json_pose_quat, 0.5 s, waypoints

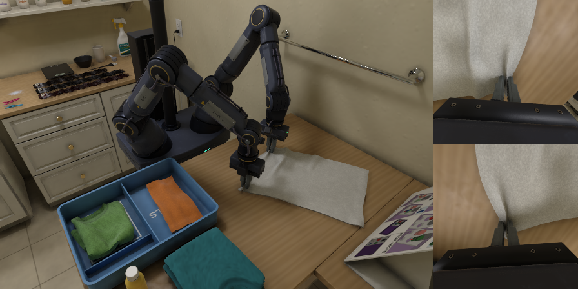R 465 23 17, 0 0 -100, 92 39 0, 6. L 376 241 17, 0 0 -100, -93 -36 0, 6. Base. Camera 966 -480 733, -64 48 -61, 60 80 0
{"right": {"position": [0.465, 0.023, 0.017], "rotation": [0.003, -0.553, -0.833, -0.001], "gripper": 0.006}, "left": {"position": [0.376, 0.241, 0.017], "rotation": [0.001, 0.825, -0.565, -0.001], "gripper": 0.006}, "base": [0.000, 0.000, 0.000]}

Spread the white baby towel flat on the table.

{"right": {"position": [0.476, 0.018, 0.050], "rotation": [0.003, -0.554, -0.832, 0.003], "gripper": 0.007}, "left": {"position": [0.388, 0.236, 0.049], "rotation": [0.003, 0.823, -0.568, 0.001], "gripper": 0.007}}
